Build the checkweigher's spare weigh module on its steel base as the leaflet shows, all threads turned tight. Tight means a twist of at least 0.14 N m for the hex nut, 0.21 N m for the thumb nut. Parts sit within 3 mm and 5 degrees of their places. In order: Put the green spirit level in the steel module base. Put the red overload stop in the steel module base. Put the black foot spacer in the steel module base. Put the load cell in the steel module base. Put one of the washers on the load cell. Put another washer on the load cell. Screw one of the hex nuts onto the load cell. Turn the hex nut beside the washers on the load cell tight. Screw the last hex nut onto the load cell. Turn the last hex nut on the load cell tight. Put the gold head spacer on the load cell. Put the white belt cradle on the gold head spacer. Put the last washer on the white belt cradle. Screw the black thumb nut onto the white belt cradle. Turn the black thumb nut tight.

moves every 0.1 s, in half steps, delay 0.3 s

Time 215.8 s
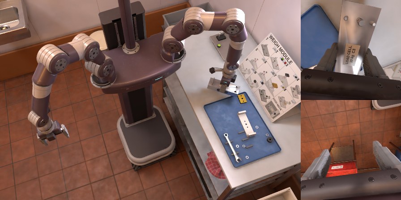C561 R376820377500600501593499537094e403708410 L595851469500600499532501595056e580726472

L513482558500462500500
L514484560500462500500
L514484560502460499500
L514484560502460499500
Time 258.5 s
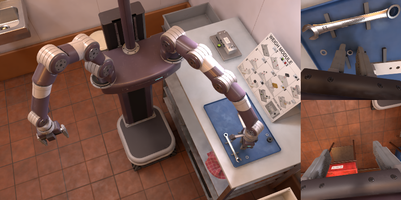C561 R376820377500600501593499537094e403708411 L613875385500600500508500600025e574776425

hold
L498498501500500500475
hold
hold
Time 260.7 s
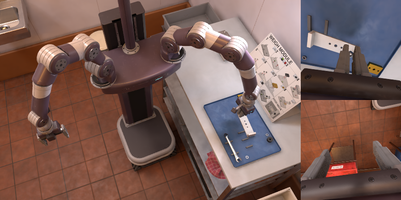C561 R376820377500600501593499537094e403708411 L613857430500600500454500589012e582739449

L498486608503460501500
L498486608502460499500
L498486608502462499500
L498486608503462501500
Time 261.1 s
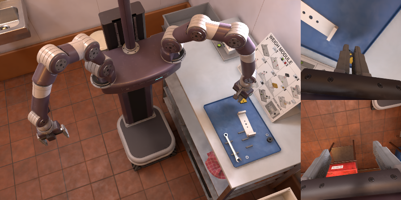C561 R376820377500600501593499537094e403708411 L612854453500600499431501573012e584734464

L498486608503460501500
L498488608503460501500
L500488607501462502500
L500486609500462500500
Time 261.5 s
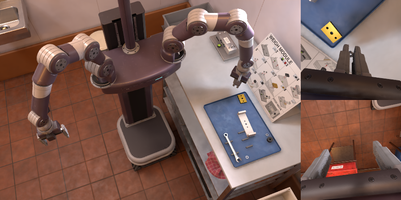C561 R376820378500600501593499537094e403708411 L612851475500600499414500551012e585730479

L500486609502462499500
L498486608503460501500
L498488608503460501500
L500488607503462501500
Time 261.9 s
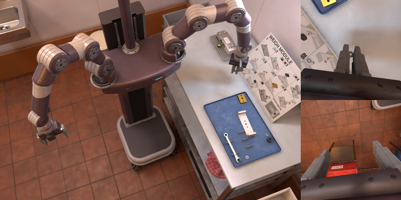C561 R376820378500600501593499537094e403708411 L613849497500600499403501525012e583729495

L500488607503462501500
L500486607503462501500
L500486609502462499500
L500486609502460499500
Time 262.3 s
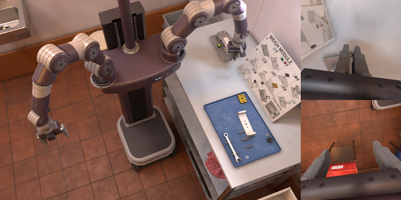C561 R376820378500600501593499537094e403708411 L612846520500600499400500498012e580729508

L500488607502460499500
L500488607503462501500
L499488610503462501500
L499486610503462501500
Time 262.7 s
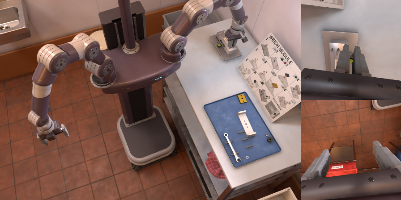C561 R376820378500600501593499537094e403708411 L612843542500600499405500470012e576732520

L500488607502462499500
L500500600502462499500
L500512589502466499500
L499526556502480499500
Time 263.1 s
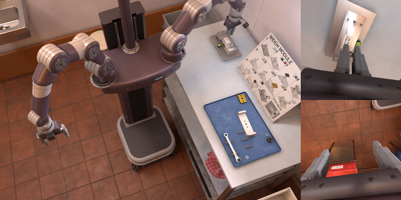C561 R376820378500600501593499537094e403708411 L612841564500600499416499445012e573739531

L500534522502492499500
L500526504
hold
L499498498
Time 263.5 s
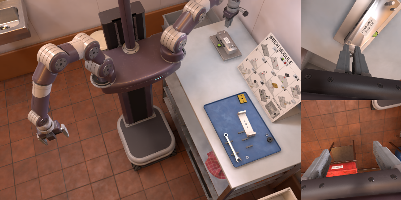C561 R376820378500600501593499537094e403708411 L612844579500600499428499430012e572750538

hold
hold
hold
hold
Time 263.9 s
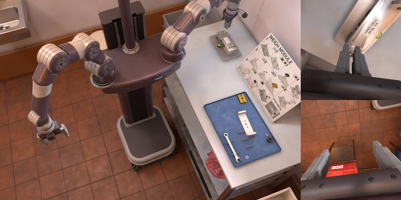C561 R376820378500600501593499537094e403708411 L612847580500600500429500430012e572751538

L500498496
hold
hold
hold
L499514498
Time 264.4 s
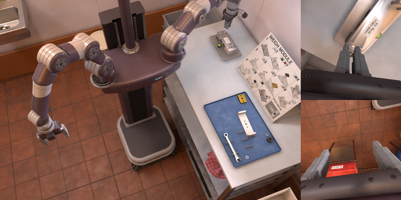C561 R376820378500600501593499537094e403708411 L612847579500600500429500430012e573751538

L499528498
L499532498
L498528496
L499522498
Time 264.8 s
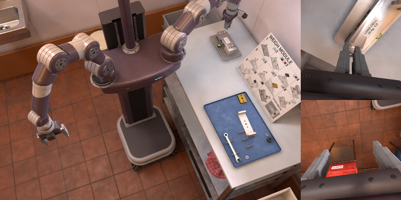C561 R376820378500600501593499537094e403708411 L612850579500600500429500430012e573754538

L499518498
L499512498
L498510496
L501508497
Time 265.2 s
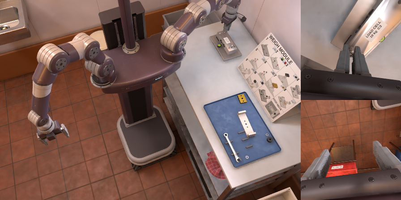C561 R376820378500600501593499537094e403708411 L612855579500600500429500430012e573758538

L499510498
L500506500
hold
hold
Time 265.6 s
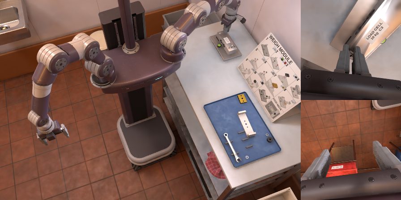C561 R376820378500600501593499537094e403708411 L612857579500600500429500430012e573760538

L499498498501500502510
L499498498501500502507
L499498498500500500500
hold
L497498499
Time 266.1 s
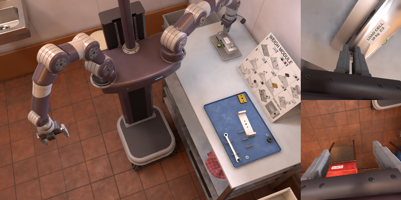C561 R376820378500600501593499537094e403708411 L612858579500600500429500430022e574760538

L493498504
L490498507500494500500
L492498506500462500500
L496498502501426502500
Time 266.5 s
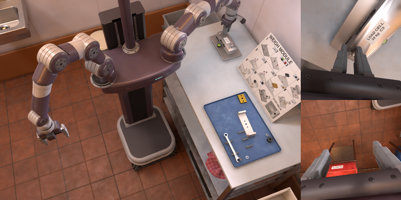C561 R376820378500600501593499537094e403708411 L612858579500600500429500430019e573760539

L499498498501408502500
L501498497503404501500
L501498497503404501500
L499498498500410500500
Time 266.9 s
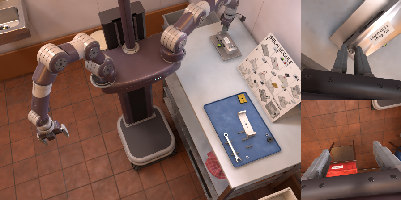C561 R376820378500600501593499537094e403708411 L611858581499600500457499410019e573761539

L499498498500444500500
L499498498500478500500
hold
L499498498500500500481
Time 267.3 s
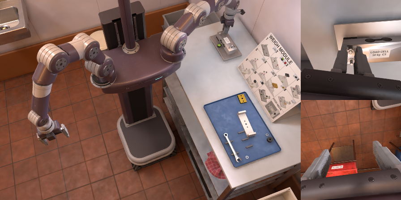C561 R376820378500600501593499537094e403708411 L611858581500600499521500402019e573760539

hold
hold
hold
hold
hold
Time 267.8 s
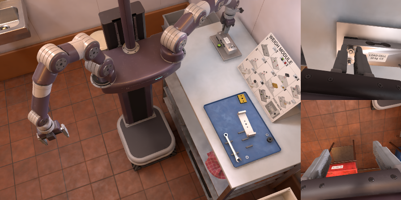C561 R376820378500600501593499537094e403708411 L611858581500600499525500403019e573760539

L499498498502508499500
L499500498500544500500
L499500498500582500500
L499500498499602498500
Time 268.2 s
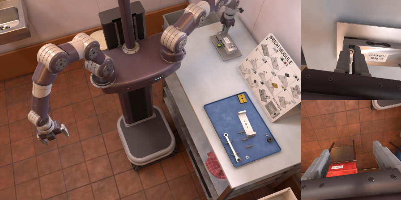C561 R376820378500600501593499537094e403708411 L611858581500600500523500403012e573760539

L499500498499606498500
L499500498499606498500
L499500498500606500500
L499500498498606501500
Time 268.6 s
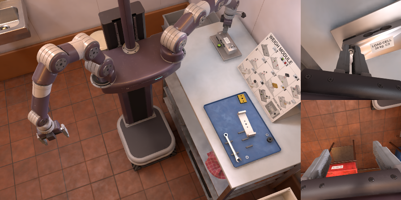C561 R376820378500600501593499537094e403708411 L611858581500600500458500409012e573760539

L499500498497606499500
L499500498499606498500
L499500498500606500500
L499500498500606500500
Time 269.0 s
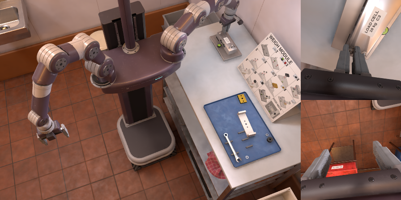C561 R376820378500600501593499537094e403708411 L611858581500600500407500464012e573760539

L499500498500606500500
L499500498499606498500
L499500498497606499500
L499500498500606500500
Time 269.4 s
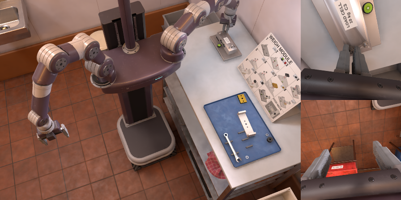C561 R376820378500600501593499537094e403708411 L611858581500600500408500539012e573760539

L499500498500606500500
L499500498500606500500
L499500498499606498500
L499500498497606499500
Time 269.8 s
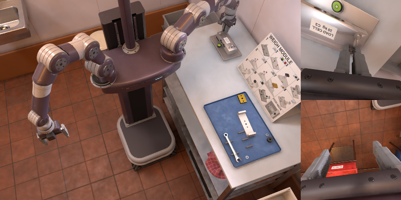C561 R376820378500600501593499537094e403708411 L611858581500600500462500592012e573760539

L499500498500606500500
L499500498500606500500
L499500498500608500500
L499500498499608498500
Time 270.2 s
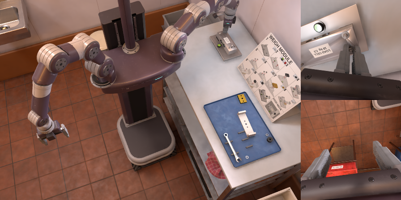C561 R376820378500600501593499537094e403708411 L611858581500600500537500593012e573761539

L499500498499606498500
L499500498500606500500
L499500498500606500500
L499500498499606498500
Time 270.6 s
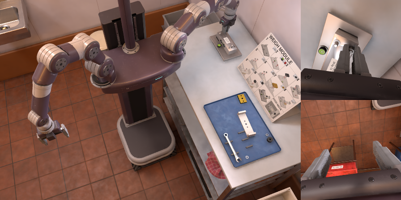C561 R376820378500600501593499537094e403708411 L611858581500600500591500540012e573761539

L499500498499600498500
L499500498500564500500
hold
hold
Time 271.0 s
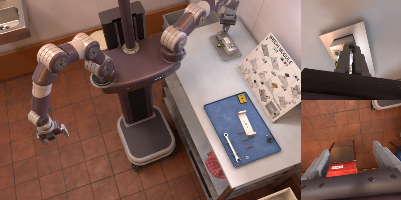C561 R376820378500600501593499537094e403708411 L611858581500600500594500467012e572761539

L499498498500500500500
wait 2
L499498498500500500510
L499498498500500500507
hold
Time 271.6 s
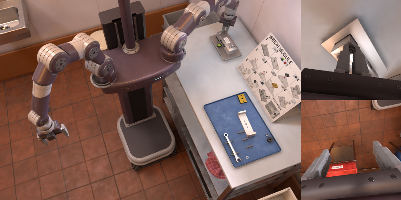C561 R376820378500600501593499537094e403708411 L611858581500600500590500457012e573760539

hold
L502498499500492500500
L502498499500454500500
L499498498501414502500
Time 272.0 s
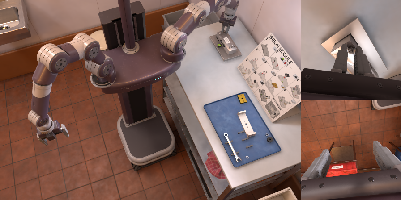C561 R376820378500600501593499537094e403708411 L611858581500600500590500457019e572761539

L499498498501394502500
L499498498501390502500
L499498498500390500500
L499498498500388500500
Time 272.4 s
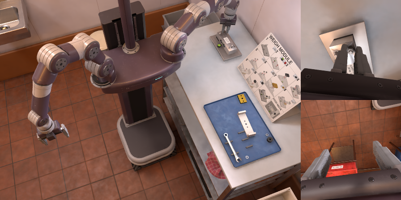C561 R376820378500600501593499537094e403708411 L611858581500600500600500507019e573761539

L499498498501388502500
L498498496501390502500
L498498496501390502500
L499498498501390502500
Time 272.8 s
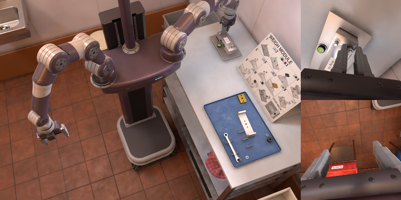C561 R376820378500600501593499537094e403708411 L611858581500600500564500577019e572761539

L500498500501390502500
L499498498501388502500
L499498498500388500500
L499498498502390499500
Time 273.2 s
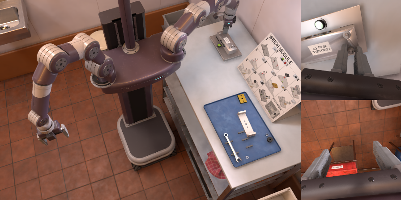C561 R376820378500600501593499537094e403708411 L611858581500600500490500599019e573761539

L499500498501390502500
L501498497501388502500
L501498497501388502500
L499498498502390499500
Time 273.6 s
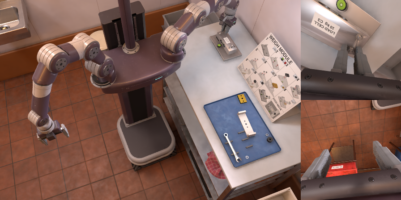C561 R376820378500600501593499537094e403708411 L611858581500600500421500562019e573761539

L499498498502390499500
L499498498500390500500
L499498498501390502500
L499498498501388502500
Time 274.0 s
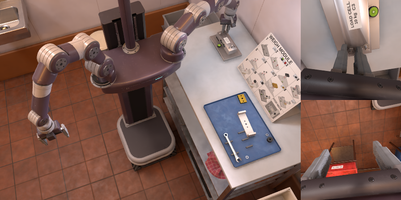C561 R376820378500600501593499537094e403708411 L611858581500600500401500486019e573761539

L499498498501388502500
L499498498502390499500
L499498498502390499500
L499498498501396502500
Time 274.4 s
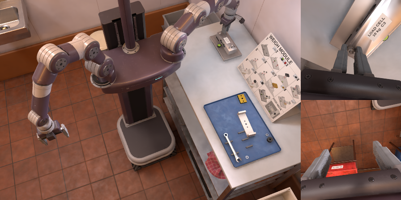C561 R376820378500600501593499537094e403708411 L611858581499600500442499418019e573761539

L500498500501434502500
L501498497500474500500
hold
L499498498500502500481
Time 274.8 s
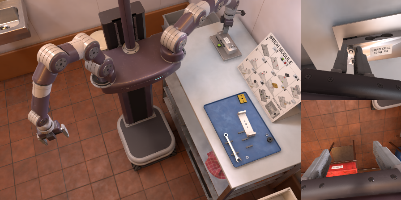C561 R376820378500600501593499537094e403708411 L611858581499600500506500400019e573761539

hold
hold
hold
L499498498500506500500
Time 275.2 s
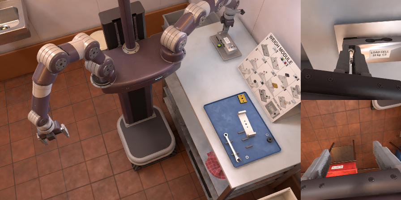C561 R376820378500600501593499537094e403708411 L611858581500600499508500400012e573761539

L499498498500544500500
L499498498499586498500
Re501500502 L499498498499606498500e502492504
L499498498499610498500
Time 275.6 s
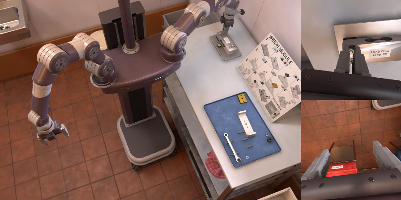C561 R376820378500600501593499537094e403708411 L611858581500600500495500400012e573761539

L499498498499610498500
L499498498499610498500
L499498498499610498500
L499498498499612498500
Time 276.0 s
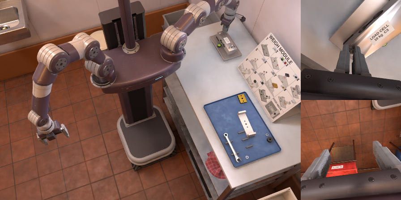C561 R376820378500600501593499537094e403708411 L611858581500600500426500433012e573760539

L500498500499610498500
L500498500500610500500
L500498500500612500500
L500498500499612498500
